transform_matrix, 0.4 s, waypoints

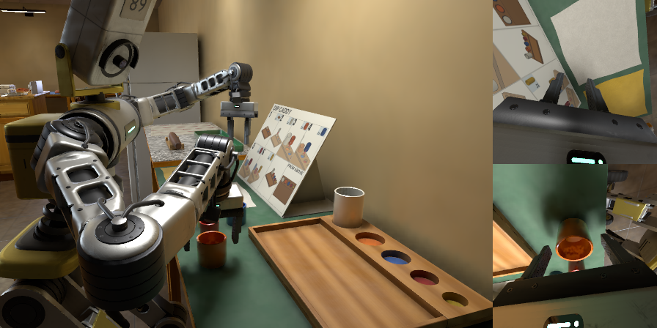R 287 -162 49, -5 25 -97, -98 -19 0, 92. L 387 269 172, -4 -10 -99, -90 43 0, 41. Base. Camera 283 -836 399, 11 96 -27, 99 -12 0
right matrix: 0.186 -0.981 -0.049 0.287 -0.948 -0.193 0.255 -0.162 -0.259 -0.001 -0.966 0.049; gripper: 0.092
left matrix: -0.430 -0.902 -0.041 0.387 -0.897 0.431 -0.096 0.269 0.104 -0.005 -0.995 0.172; gripper: 0.041
base: 0.000 0.000 0.000

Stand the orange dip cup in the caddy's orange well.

right matrix: 0.178 -0.983 -0.047 0.288 -0.950 -0.184 0.251 -0.162 -0.256 0.000 -0.967 0.040; gripper: 0.040
left matrix: -0.429 -0.902 -0.041 0.387 -0.897 0.431 -0.096 0.269 0.104 -0.005 -0.995 0.172
